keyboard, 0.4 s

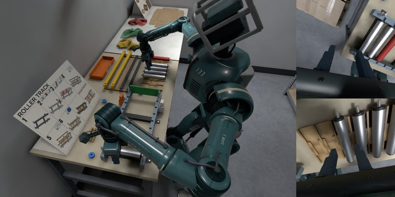R 10 742 1065, 21 98 -4, 21 0 98, 37. L -112 611 338, 0 100 0, -1 0 100, 45. Base. Camera 843, 0 70 71, 100 0 0

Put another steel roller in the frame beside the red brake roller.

R> a1 f9 B 0 1 0.0
